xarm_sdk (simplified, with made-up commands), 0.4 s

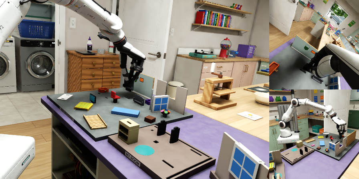R 460 662 123, 4 4 -100, 79 62 5, 0, tips 21 55 177, 35 76 179, 9 78 178, -14 57 85, -30 57 77. Base. Camera 473 -488 378, 2 97 -26, 100 1 10
arm.set_servo_cartesian([459.7, 662.1, 122.7, 177.0, -0.2, 128.2])
arm.set_gripper_position(3)
arm.move_thumb(20.7, 54.9, 176.8)
arm.move_index(34.7, 75.5, 178.7)
arm.move_middle(9.0, 77.7, 178.1)
arm.move_ring(-13.7, 57.2, 85.2)
arm.move_little(-30.0, 57.2, 77.0)
base.move(0.0, 0.0, 0.0)

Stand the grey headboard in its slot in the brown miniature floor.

arm.set_servo_cartesian([496.8, 580.5, 153.5, 177.2, -0.2, 128.2])
arm.set_gripper_position(0)
arm.move_thumb(23.1, 74.7, 169.7)
arm.move_index(31.0, 65.5, 175.0)
arm.move_middle(8.3, 68.5, 173.7)
arm.move_ring(-14.0, 58.7, 80.3)
arm.move_little(-30.4, 58.9, 72.4)
base.move(0.0, 0.1, 0.0)
